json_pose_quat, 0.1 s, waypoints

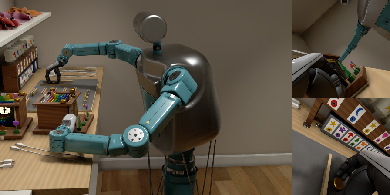R 515 -732 28, 0 0 -100, 78 -63 0, 36, tips 15 21 124, 24 72 126, 6 72 125. L 511 66 28, -24 -73 -64, 20 60 -77, 0, tips 21 -44 81, 17 -51 125, 6 -44 75. Base. Camera 705 1598 638, -30 -91 -30, -95 31 1
{"right": {"position": [0.515, -0.732, 0.028], "rotation": [0.001, -0.903, -0.429, -0.001], "gripper": 0.036, "thumb": [0.015, 0.021, 0.124], "index": [0.024, 0.072, 0.126], "middle": [0.006, 0.072, 0.125]}, "left": {"position": [0.511, 0.066, 0.028], "rotation": [0.067, -0.142, -0.893, 0.422], "gripper": 0.000, "thumb": [0.021, -0.044, 0.081], "index": [0.017, -0.051, 0.125], "middle": [0.006, -0.044, 0.075]}, "base": [0.000, 0.000, 0.000]}

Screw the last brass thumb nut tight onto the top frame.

{"right": {"position": [0.515, -0.733, 0.029], "gripper": 0.026, "thumb": [0.015, 0.026, 0.124], "index": [0.024, 0.066, 0.126], "middle": [0.006, 0.067, 0.125]}, "left": {"position": [0.511, 0.067, 0.026], "rotation": [0.068, -0.142, -0.894, 0.420], "index": [0.017, -0.051, 0.124]}}
